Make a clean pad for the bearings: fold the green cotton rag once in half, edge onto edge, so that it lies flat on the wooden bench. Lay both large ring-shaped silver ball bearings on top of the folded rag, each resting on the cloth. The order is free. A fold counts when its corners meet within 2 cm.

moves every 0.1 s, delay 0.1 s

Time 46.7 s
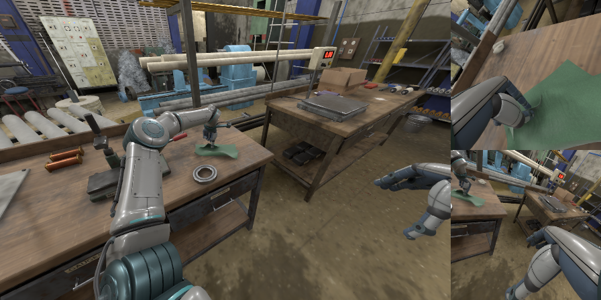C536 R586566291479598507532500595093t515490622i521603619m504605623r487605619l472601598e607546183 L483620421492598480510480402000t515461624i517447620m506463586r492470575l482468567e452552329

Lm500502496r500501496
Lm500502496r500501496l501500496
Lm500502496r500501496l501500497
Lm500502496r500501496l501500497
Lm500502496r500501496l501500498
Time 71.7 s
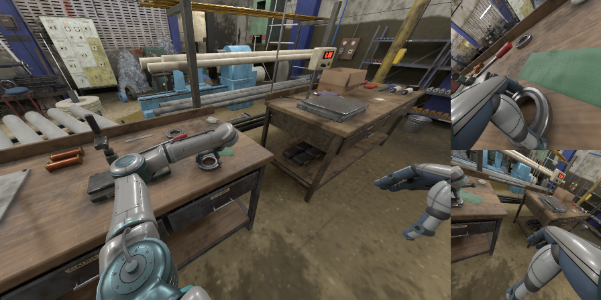C536 R586567291479598507532500595093t515490622i521603619m504605623r487605619l472601598e608546183 L482623390500600501588500452093t517510622i522394618m504395622r487396619l472404601e433580328

Lt495460498
hold
hold
L499501501
L499499501
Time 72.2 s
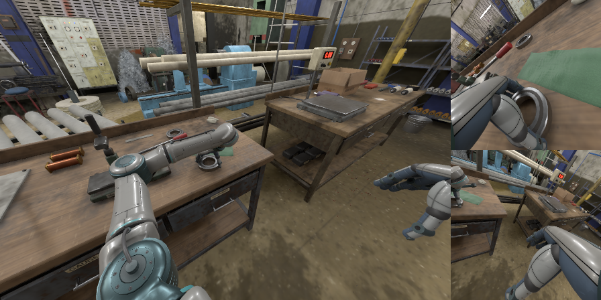C536 R586567291479598507532500595093t515490622i521603619m504605623r487605619l472601598e608546183 L482623390500600501588500452093t516510622i522394618m504394622r487395619l472404601e433580328

L499497501
L500494500t495461498m502519502r502509502
L500492500
L500492500
hold
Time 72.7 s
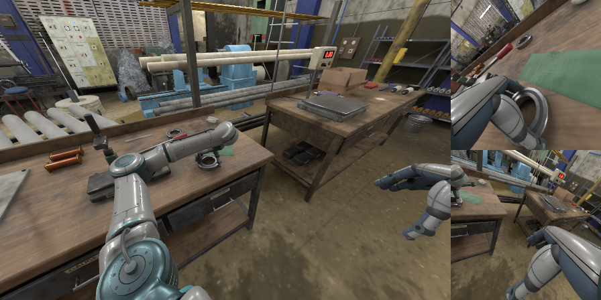C536 R586567291479598507532500595093t515490622i521603619m504605623r487605619l472601598e608546182 L482622390500600500588500452093t515510622i522394618m504394622r488395619l472404601e433580327

hold
L500494499
hold
Lr501510503
hold
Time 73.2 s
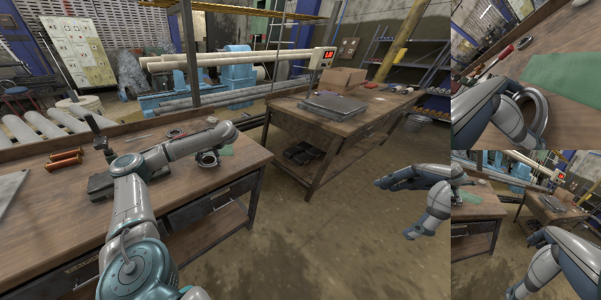C536 R586567291479598507532500595093t515490622i521603619m504605623r487605619l472601598e608546183 L482620390500600500588500452093t515510622i522394618m504394622r488395619l472404601e433580327

L500498500
L500496502500502500500
L499491504500506500500
L497487507500510500500t497462498
L495486511500514500500
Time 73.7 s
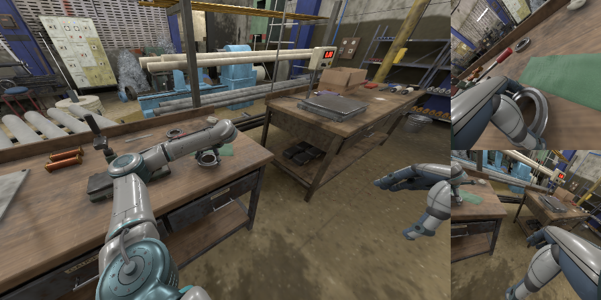C536 R586567291479598507532500595093t515490622i521603619m504605623r487605619l472601598e607546182 L482619391500600500585500447093t515510622i522394618m504394622r488395619l472404601e433579327

L494488513500516500500
L494491514500517500500
L494495514500518500500
L494496514500518500500
L494496514501517500500
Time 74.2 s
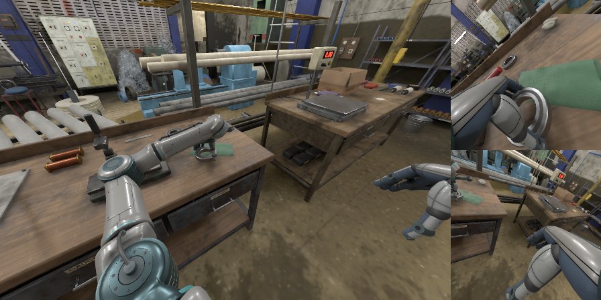C536 R586567291479598507532500595093t515490622i521603619m504605623r487605619l472601598e608546182 L479616399500600499563499423093t515510622i522394618m504394622r488395619l472404601e428579324

L494497514501517500500
L494497514500517500500
L493496514500517500500
L494496514501517500500t497463499i497527505r501511503
L493496514501517500500
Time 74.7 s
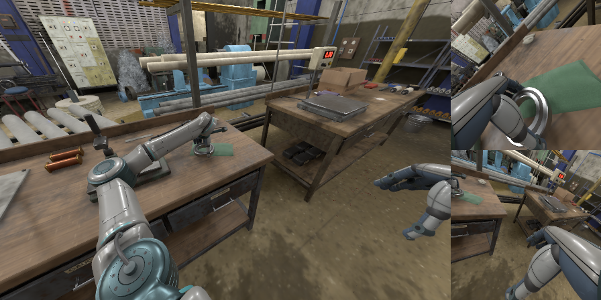C536 R586567291479598507532500595093t515490622i521603619m504605623r487605619l472601598e608546182 L475615407500600499535499406093t515510622i522394618m504394622r488395619l472404601e424579321

L494496514500517500500
L494496514500517500500
L494498515501517500500
L493501516501516500500
L493504515500512500500
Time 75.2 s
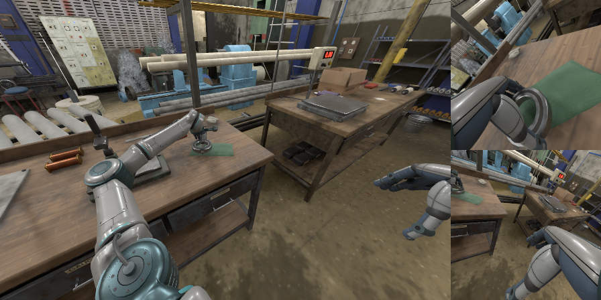C536 R586567291479598507532500595093t515490622i521603619m504605623r487605619l472601598e608546182 L472616416500600500502500400093t515510622i522394618m504394622r487395619l472404601e423579319

L495507512
L498508507
L499507502
L499505499
L499503498
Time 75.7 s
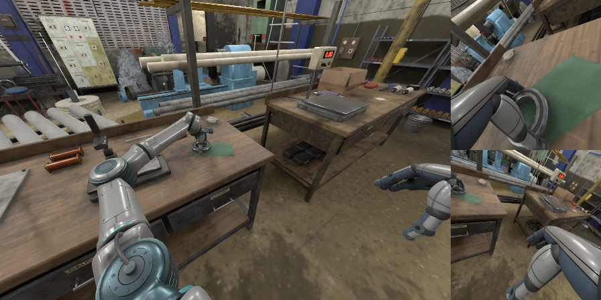C536 R586567291479598507532500595093t515490622i521603619m504605623r487605619l472601598e608546182 L470621421500600499495499400093t515510622i522394618m504394622r487395619l472404601e424580321

L500501499
hold
Lt497464499i497527505m502520502
hold
hold
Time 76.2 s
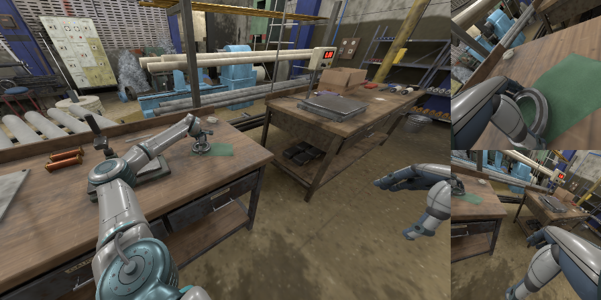C536 R586567291479598507532500595093t515490622i521603619m504605623r487605619l472601598e608546183 L470622421500600500495500400093t515510622i522394618m504394622r487395619l472404601e424580321

L500501499
L500503499
hold
hold
L500503500
